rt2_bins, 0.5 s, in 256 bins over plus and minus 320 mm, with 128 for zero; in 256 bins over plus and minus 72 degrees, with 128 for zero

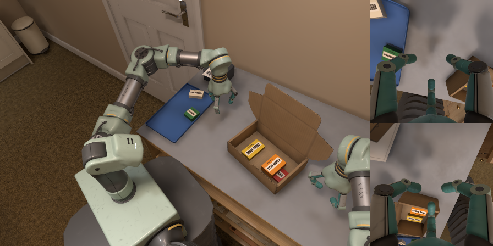R 532 -312 136, 0 0 -100, -99 16 0, 44, tips 0 -30 132, 26 15 133, -26 15 133. L 539 210 114, 0 0 -100, 90 -44 0, 70, tips 0 42 147, 37 -21 146, -37 -22 147. Base. Camera 62 -367 978, 27 55 -79, 79 -59 -14

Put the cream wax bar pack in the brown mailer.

0 128 128 128 128 128 128 175 128 128 128 128 128 128 128 128 128 130 186 120 128 128 95 130 128 128 128 128 128 128 128 128 128 128 128 128
